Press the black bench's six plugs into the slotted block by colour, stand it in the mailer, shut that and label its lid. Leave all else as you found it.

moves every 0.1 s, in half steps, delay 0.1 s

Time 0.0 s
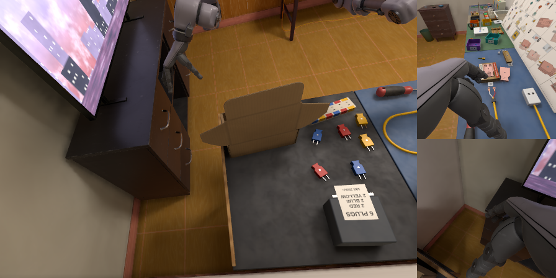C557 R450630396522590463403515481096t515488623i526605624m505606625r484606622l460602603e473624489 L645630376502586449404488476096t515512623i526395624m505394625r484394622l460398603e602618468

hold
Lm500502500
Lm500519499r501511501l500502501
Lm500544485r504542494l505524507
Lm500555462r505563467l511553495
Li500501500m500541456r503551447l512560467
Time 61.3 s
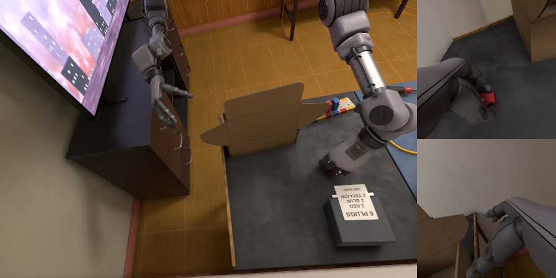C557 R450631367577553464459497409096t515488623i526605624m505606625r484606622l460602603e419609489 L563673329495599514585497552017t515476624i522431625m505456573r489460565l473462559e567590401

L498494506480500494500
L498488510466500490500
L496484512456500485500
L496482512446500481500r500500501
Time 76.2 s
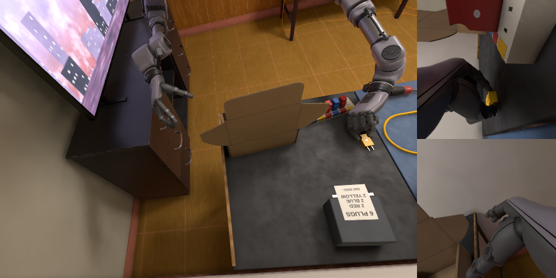C557 R450631367577553464459497409096t515488623i526605624m505606625r484606622l460602603e419609489 L594672349510564424595517527011t515472624i522437625m505456574r489460566l473462559e595610462

Li500503500
Lt500497500
Lt500497500
Lt500495499i500505498
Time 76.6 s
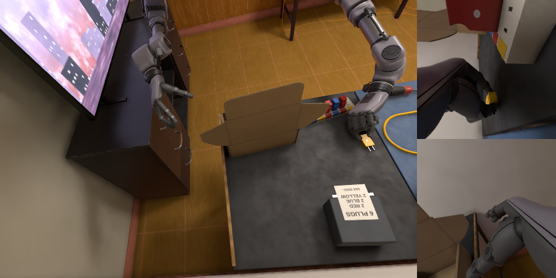C557 R450631367577553464459497409096t515488623i526605624m505606625r484606622l460602603e419609489 L594672349510564424595517527008t515470624i522438626m505456574r489460566l473462559e595610462

Lt501485495i499516494m500500497r500500498l500500498
Lt503476491i498525489r500500497
Lm500500497l500500497
Lt504477491m500500497r500500497
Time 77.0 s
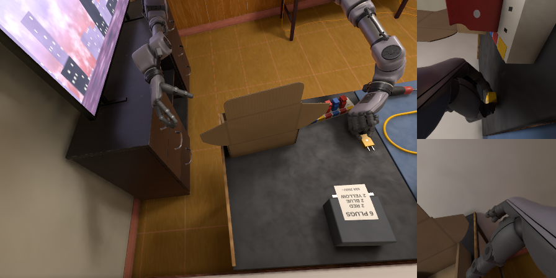C557 R450631367577553464459497409096t515488623i526605624m505606625r484606622l460602603e419609489 L594672349510564424595517527005t513468623i522441625m505456571r489460563l473462557e595610462

Lt505478492i498521490m500500497r500500497l500500498
Lt505480493i498520491m500500497l500500498
Lt506483495i499517493m500500497r500500497l500500498
L500498500t506485496i499516494m500500497l500499498
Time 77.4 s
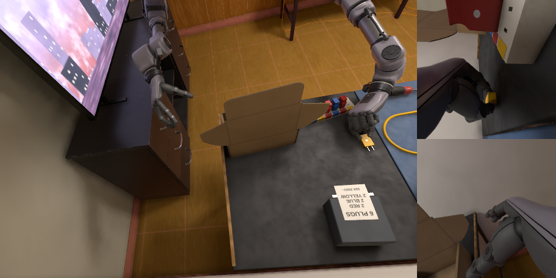C557 R450631367577553464459497409096t515488623i526605624m505606625r484606622l460602603e419609489 L594672349510564424595517527005t513468624i522441625m505456567r489460559l473462554e595610462

L500492500502498502500t505486496i499514495m500500497r500499497l500499498
L502484502504494506500t504487496i499513495m500500497l500499498
L502478506508490512500t503488496i499512495r500499498l500499498
L502474514514482520500t503489497i499512496m500499498r500499499
